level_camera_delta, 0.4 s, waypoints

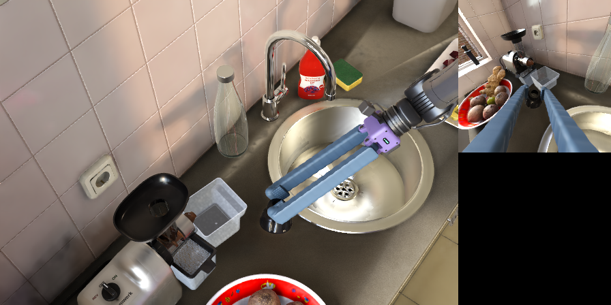R 42 1108 660, -77 59 -24, -3 33 94, 46. Camera 1245, -5 81 59, 100 7 0

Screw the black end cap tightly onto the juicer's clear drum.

R471458516454522514491
